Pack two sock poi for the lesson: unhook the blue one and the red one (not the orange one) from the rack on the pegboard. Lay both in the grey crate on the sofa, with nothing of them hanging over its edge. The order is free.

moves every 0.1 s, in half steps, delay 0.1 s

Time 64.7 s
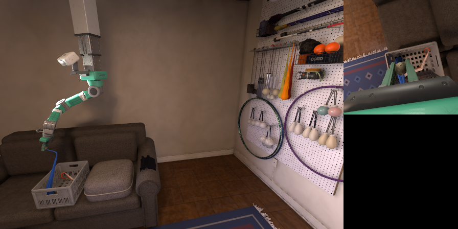C516 R227658552462592495487500599026e228578634

R531582580
R530580581501500497500
R532580582501500497500
R532580582501500496500
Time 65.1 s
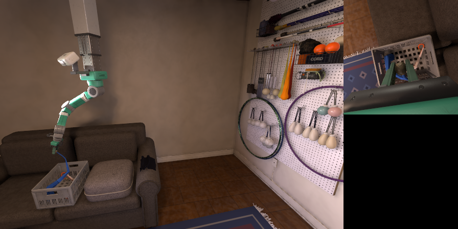C516 R233675568463593495487500599026e231586646

R532578582501500496500
R532578582501500496500
R531578580
R530580576501500497500
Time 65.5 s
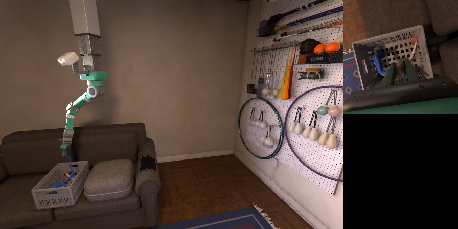C516 R240691585466594495487500599026e236591657

R528584571501500496500
R522594554501500496500e534538518
R519600538501500496500e536548500
R518606515501500496500e539554478
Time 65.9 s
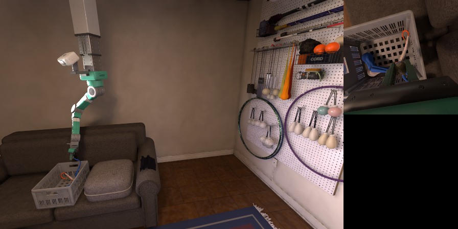C516 R245710598468595496487500599026e242597663

R513610500501500496500e542558462
R510610486501500496500e546560449
R508606480501500496500e550560441
R506596479e557558445
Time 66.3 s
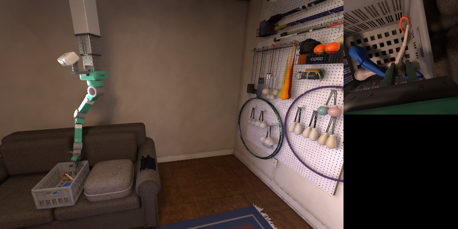C516 R248733598471596497488500599026e251609656

R504586482499500498500e569556455
R502574487e564546459
R499560492e553534457
R496542495
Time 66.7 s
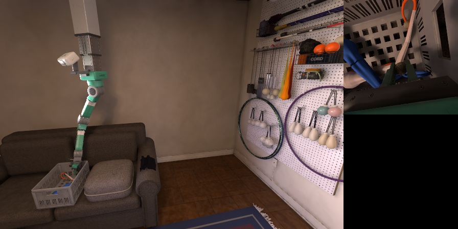C516 R248751595473596497487500599026e264621645

R499526498
R499512498
hold
hold
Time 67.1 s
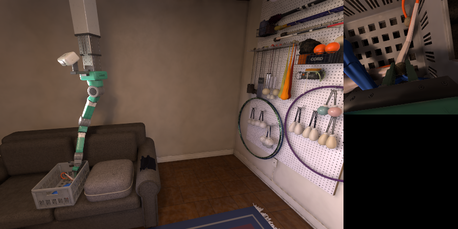C516 R248756594473596497487500599026e269624639

hold
R500500500
hold
hold
R501500497
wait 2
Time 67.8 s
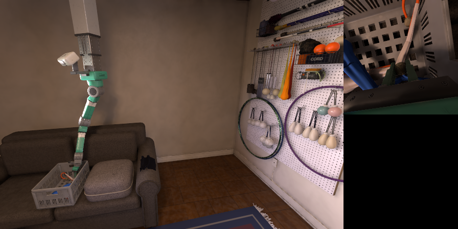C516 R248756594473596497487500599026e269624639

hold
R500500500500500500534
hold
hold
hold
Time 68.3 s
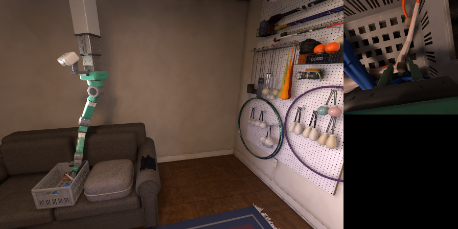C516 R248756594473596497487500599051e269624639

R499498498
R499484498
R499468498
R496442499
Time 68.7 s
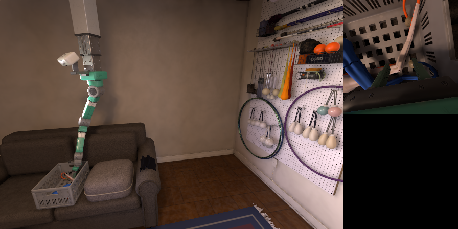C516 R248754594473596497487500599060e268624640

R496418495
R496402495
R499398496
R498396494500500500500
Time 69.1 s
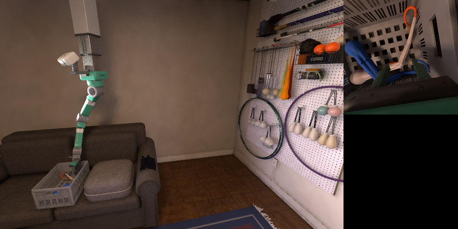C516 R248739593472596496487500599060e258616651

R494394494501500502500e457454542
R487394492499500504500e464456538
R485396492500500506500e467456532
R482400491500500506500e469456525
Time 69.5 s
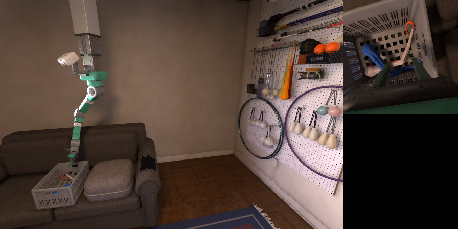C516 R247717592471596496487500599060e249607660

R482408491500500506500
R487428494499500504500
R490450495499500504500
R495476497
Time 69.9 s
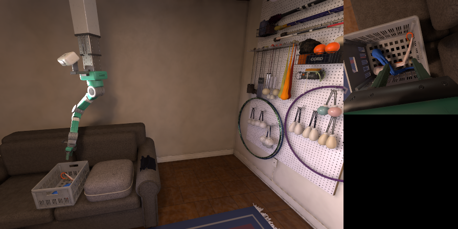C516 R243698591467594496487500599060e243598664

hold
hold
hold
hold
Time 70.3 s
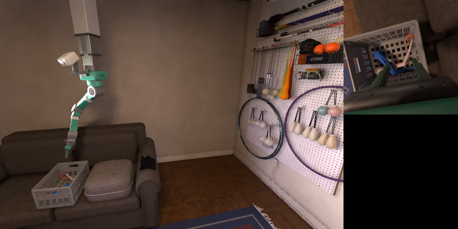C516 R243695590466594495487500599060e242597665

hold
hold
hold
hold
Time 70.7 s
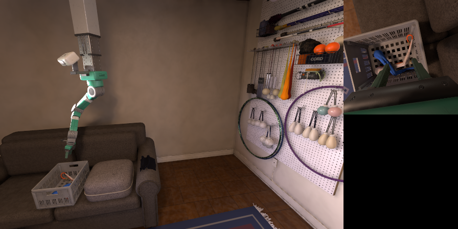C516 R243695590466594496487500599060e242597665

hold
hold
hold
hold
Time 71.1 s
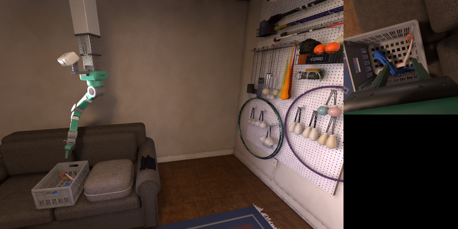C516 R243695590466594496487500599060e242597665

done
